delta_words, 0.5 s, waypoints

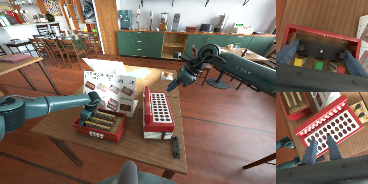R 159 300 416, -46 87 20, 40 1 92, 26. L -338 548 434, -48 87 11, 24 1 97, 107. Base. Head -4 38. Camera 628, 0 62 79, 100 0 0

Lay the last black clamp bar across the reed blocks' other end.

R right 6 down 9 near 10 tipnear 3 cw 14 tipright 3 open 40 L left 8 up 45 near 10 cw 2 B500500500
